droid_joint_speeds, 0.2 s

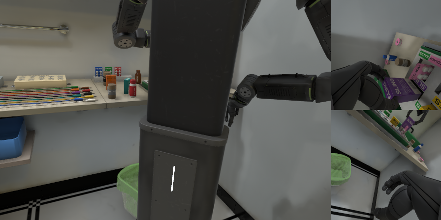R joints -11 42 -55 119 -15 -50 49, 259 -101 768, 0 0 -100, 91 42 0, 38, tips 13 14 104, 20 65 105, 6 65 105, -8 34 55, -18 33 50. L joints 36 38 -57 103 17 -56 5, 562 144 920, 40 32 -86, -68 73 -4, 43, tips 13 -12 104, 19 -67 105, 5 -67 105, -9 -36 47, -18 -35 43. Torso joints 816. Base. Camera -613 -113 1107, 89 30 -35, 34 -94 7

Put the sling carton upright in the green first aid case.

[0.00, 0.00, 0.00, 0.00, 0.00, 0.00, 0.00, 0.52, 0.000, 0.000, 0.000, 0.000, 0.000, 0.000, 0.000, 0.000, 0.000, 0.000, 0.000, 0.000, 0.000, 0.000, 0.000, -0.03, -0.02, -0.01, -0.06, -0.03, 0.06, 0.00, 0.65, 0.000, 0.000, 0.000, 0.000, 0.000, 0.000, 0.000, 0.000, 0.000, 0.000, 0.000, 0.000, 0.000, 0.000, 0.000, 0.000, 0.000, 0.000, 0.00]
